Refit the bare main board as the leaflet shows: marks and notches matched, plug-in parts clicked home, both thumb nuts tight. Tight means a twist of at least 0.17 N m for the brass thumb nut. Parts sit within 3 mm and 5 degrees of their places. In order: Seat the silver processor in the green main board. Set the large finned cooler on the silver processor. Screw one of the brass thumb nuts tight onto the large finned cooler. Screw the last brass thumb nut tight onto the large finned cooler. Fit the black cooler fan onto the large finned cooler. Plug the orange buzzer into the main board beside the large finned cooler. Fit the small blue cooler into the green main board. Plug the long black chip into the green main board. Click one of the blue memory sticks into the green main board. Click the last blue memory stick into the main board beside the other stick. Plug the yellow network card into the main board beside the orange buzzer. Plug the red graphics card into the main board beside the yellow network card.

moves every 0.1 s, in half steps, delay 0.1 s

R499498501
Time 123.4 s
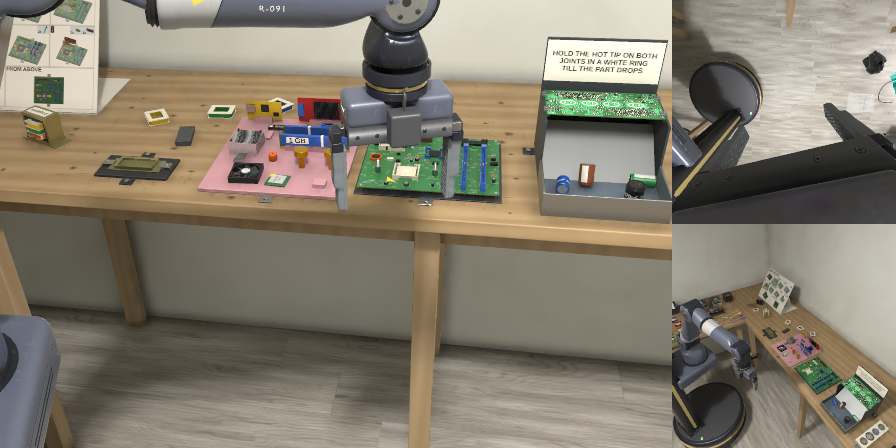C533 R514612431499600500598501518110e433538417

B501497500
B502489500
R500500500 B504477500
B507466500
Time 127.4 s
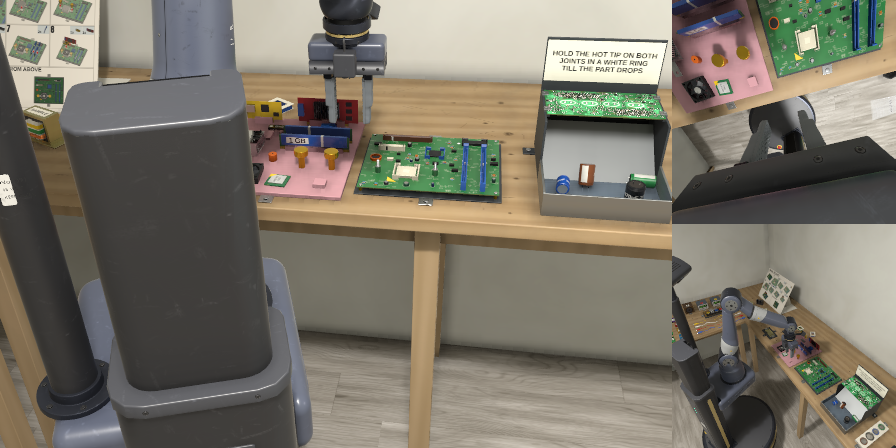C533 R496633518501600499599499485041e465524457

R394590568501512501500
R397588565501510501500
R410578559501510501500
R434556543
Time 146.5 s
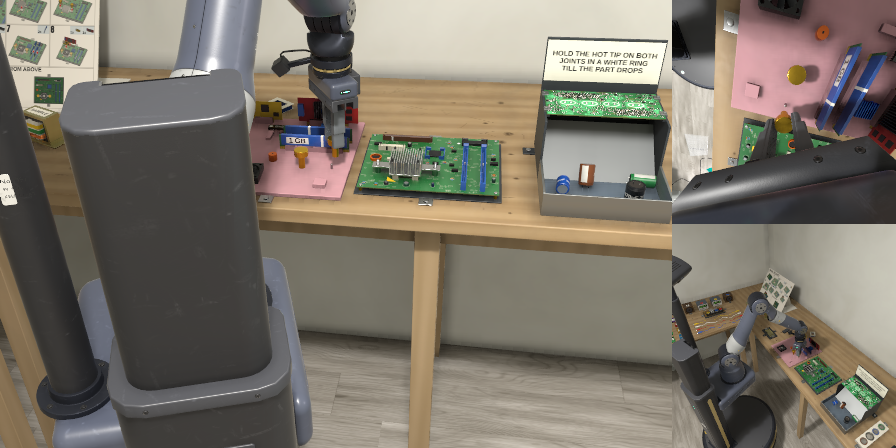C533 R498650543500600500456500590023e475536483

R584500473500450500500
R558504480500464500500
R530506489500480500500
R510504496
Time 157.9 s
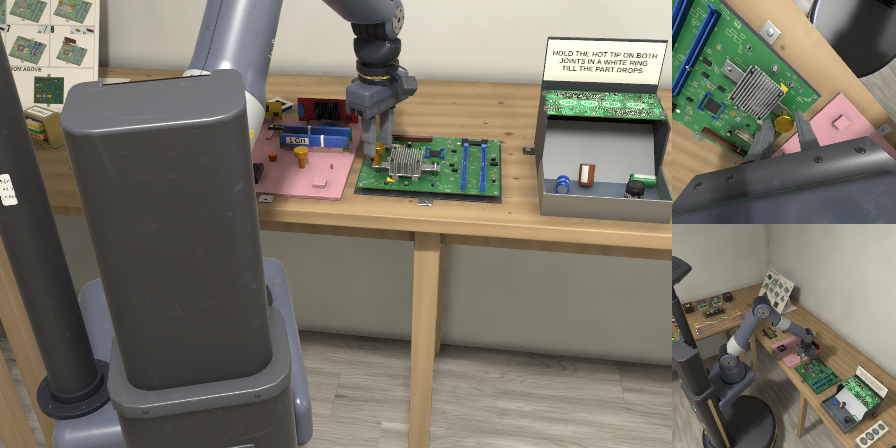C533 R514654538500600499453499412032e482538484

R500500497500380500500
R501498499500382500500
R500498500500382500500
R500500500500382500500
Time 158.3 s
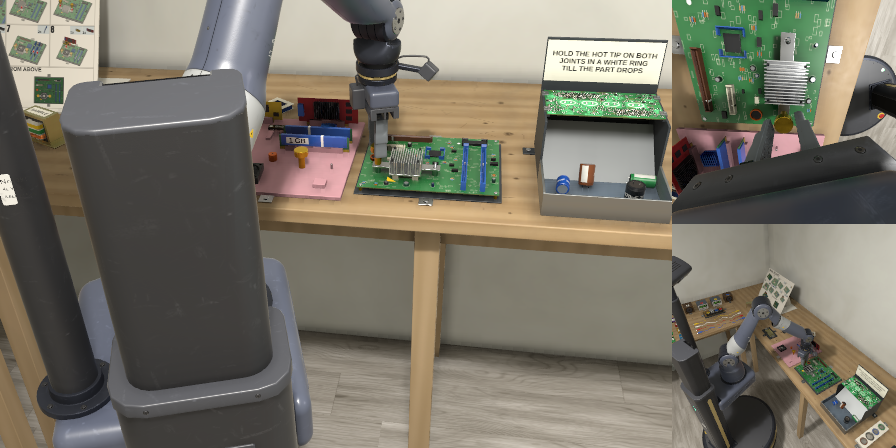C533 R514654538500600499539499408032e482538484

R499500499500382500500
R499498499500382500500
R499498499500382500500
R499500499500382500500
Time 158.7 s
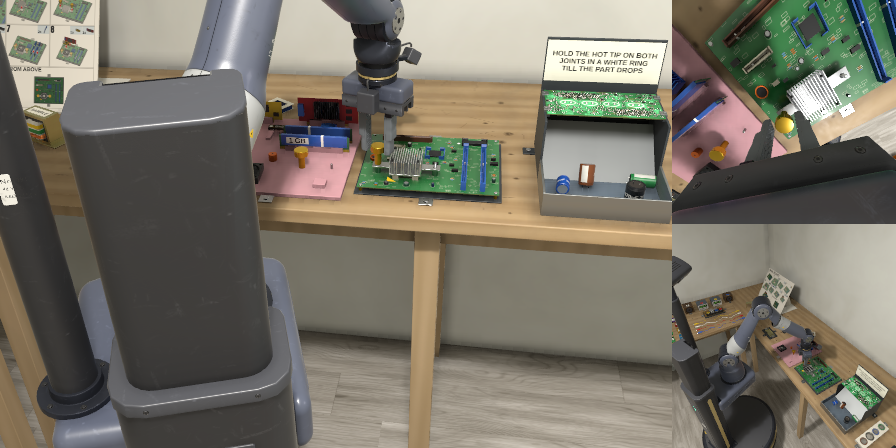C533 R513654538500600500596500473032e482538484

R501500499500380500500
R501500499500382500500
R500498500500380500500
R499498499500382500500
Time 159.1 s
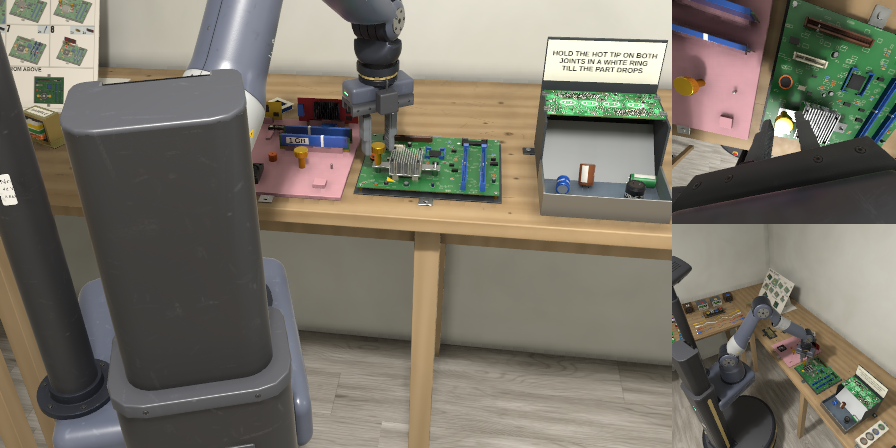C533 R514654538500600500581500558032e483538484

R499500499500382500500
R499500499500382500500
R500498500500382500500
R500498500500382500500
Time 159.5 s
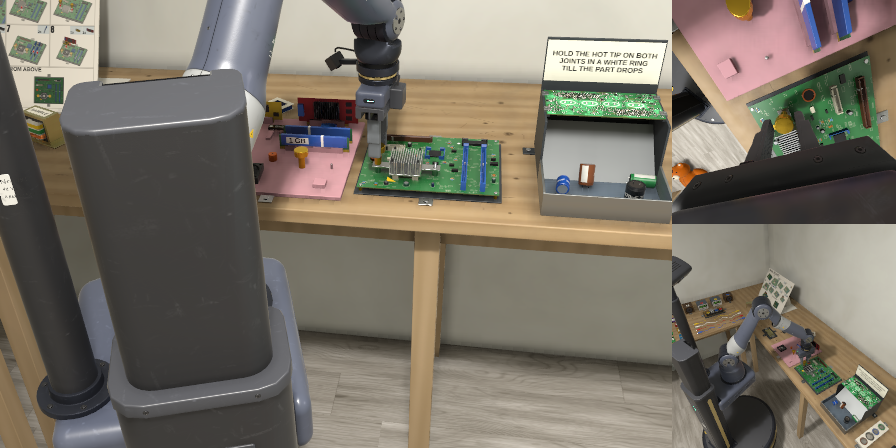C533 R513654538500600499506501600032e483538484

R500500497500382500500
R500500497500390500500
R500498500500430500500
R500498500
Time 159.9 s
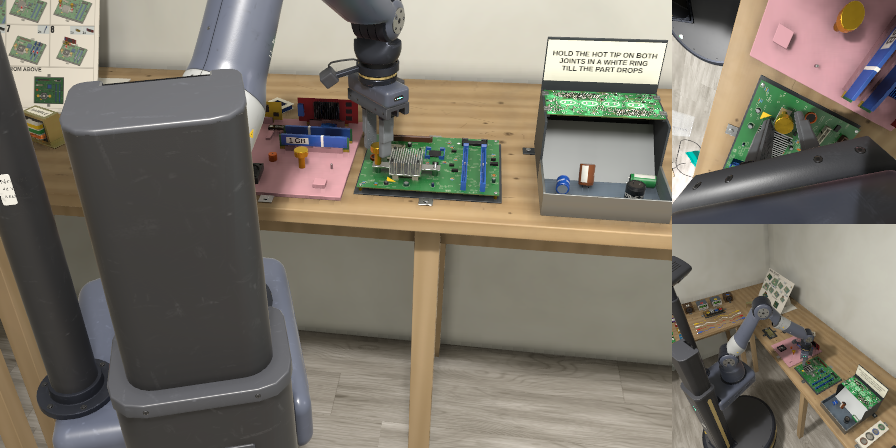C533 R514654538500600499431501572032e483539484

R499500499500496500500
hold
hold
R500498500500550500468
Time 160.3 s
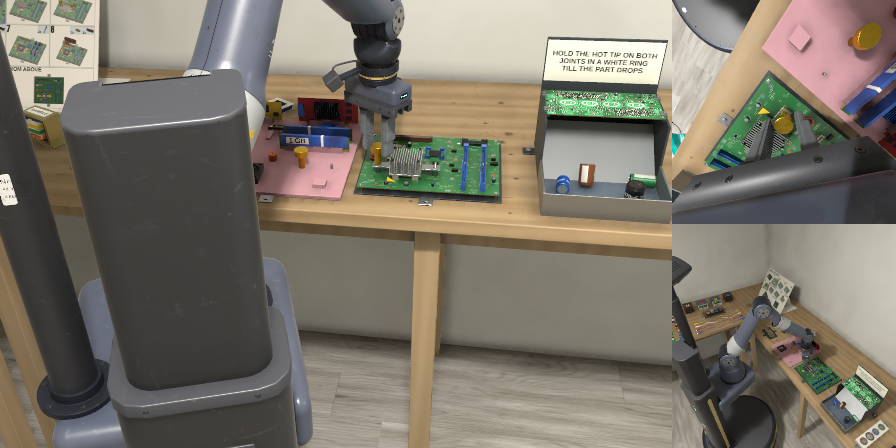C533 R513654538500600499427501569032e483539484

R500498500500600500500
R501500499501618499500
R499500499501620499500
R499500499500618500500
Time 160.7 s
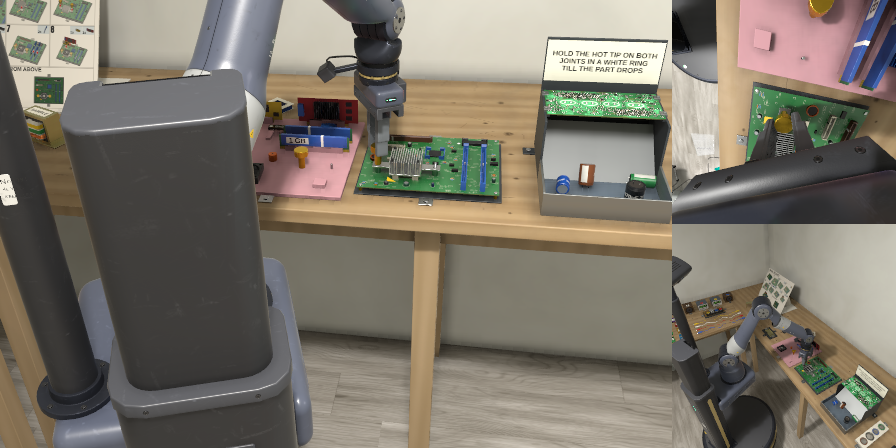C533 R514654538500600499489501599023e482538484

R499500499500618500500
R499500499500620500500
R499500499500620500500
R499500499500620500500
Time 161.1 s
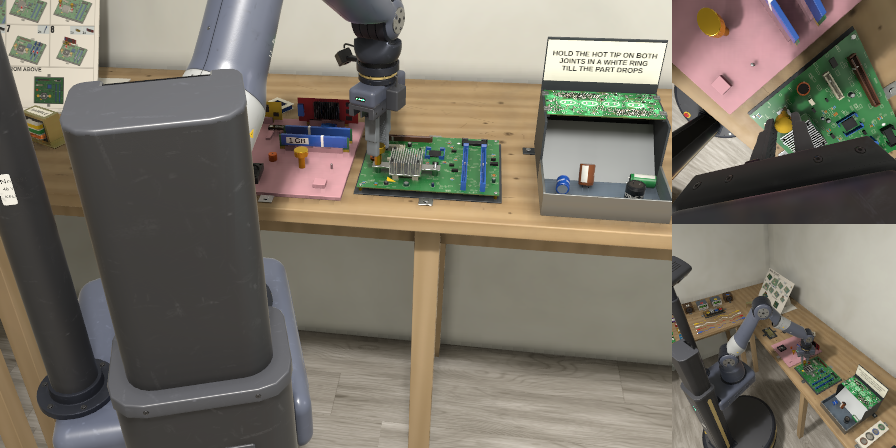C533 R514654538500600499570501571023e483539484

R500500500500618500500
R500500500500616500500
R500500500500618500500
R499500499500618500500
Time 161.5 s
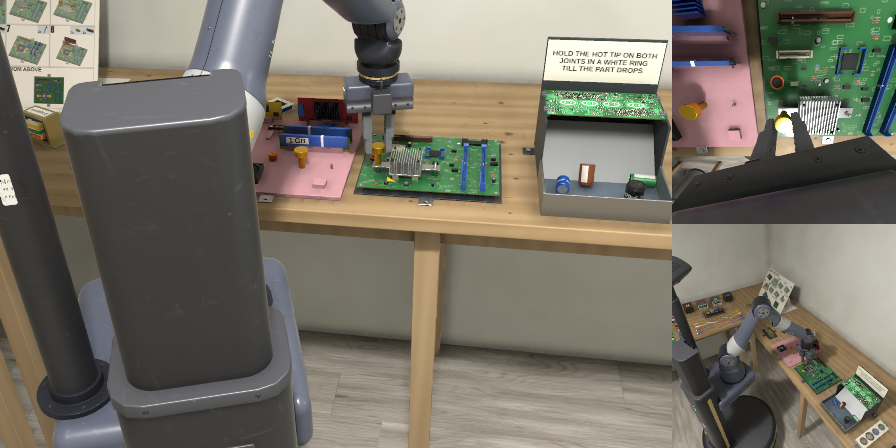C533 R514654538499600499600500490023e483539484

R499500499500618500500
R499500499499618499500
R499500499499620499500
R499500499500620500500
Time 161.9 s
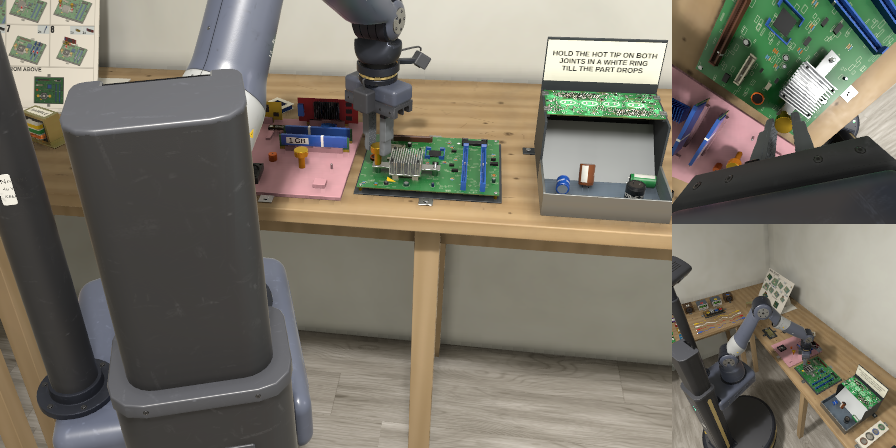C533 R514654538500600500555500416023e483538484

R499500499500620500500
R499500499499618499500
R499500499500618500500
R499500499500618500500
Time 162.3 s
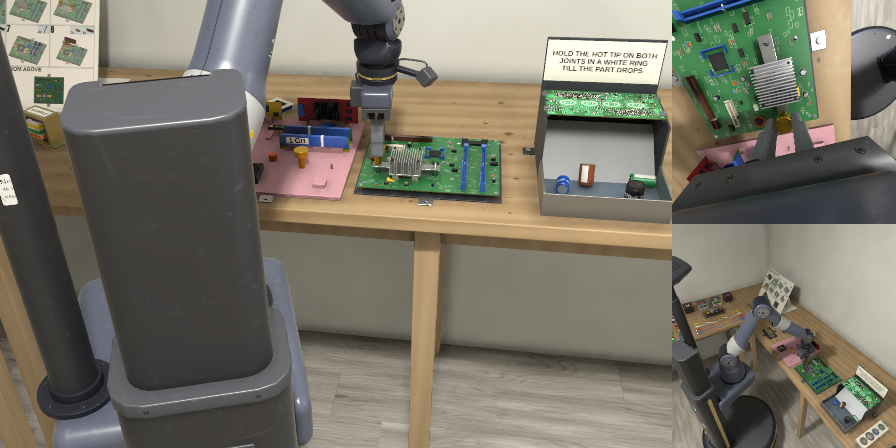C533 R514654538500600500469500405023e482538484

R499500499500618500500
R499500499500618500500
R499500499500620500500
R499500499500620500500
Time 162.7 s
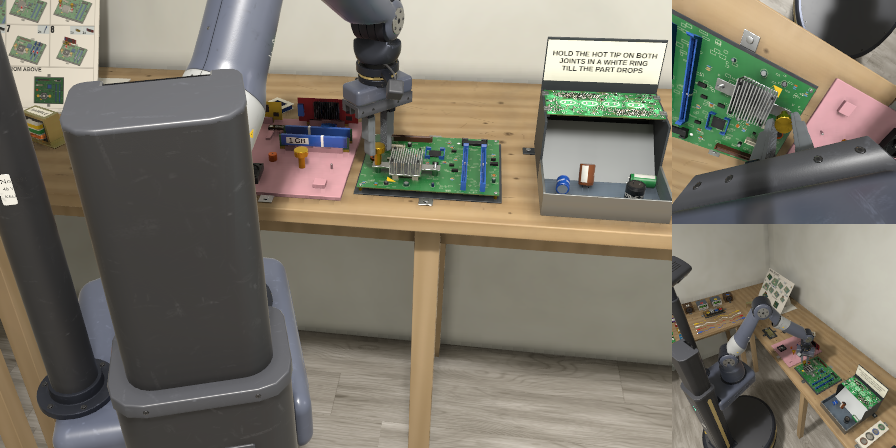C533 R514654538500600499406500465023e482538484

R499500499500610500500
R499500499500570500500
R499500499500524500500
hold
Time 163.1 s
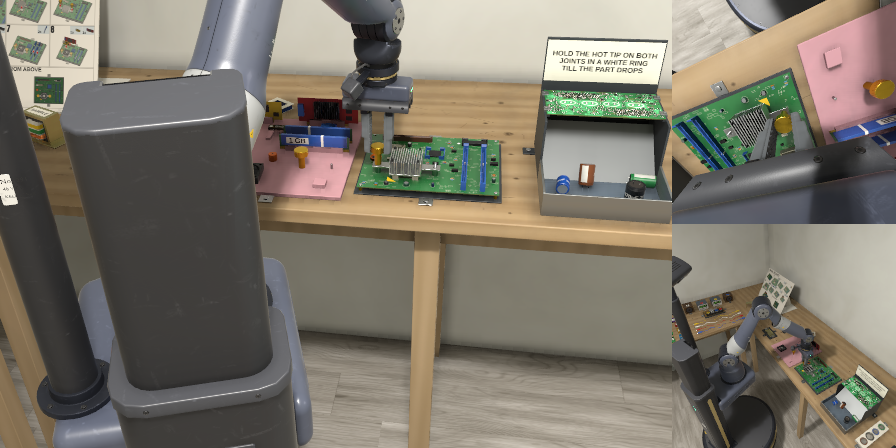C533 R514654538500600499404500528023e482538484

hold
R499500499500450500510
R499500499500400500509
R500498500500382500500
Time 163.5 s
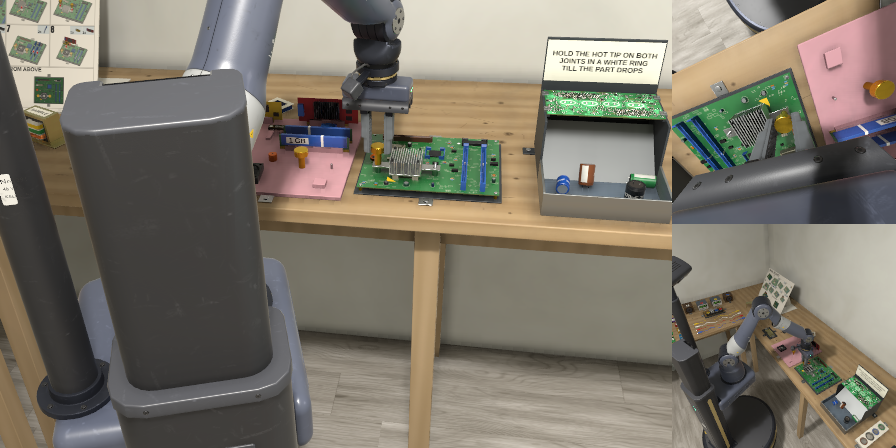C533 R513654538500600499400500503032e482538484

R500498500500382500500
R500498500500382500500
R500500500500380500500
R500500500500380500500
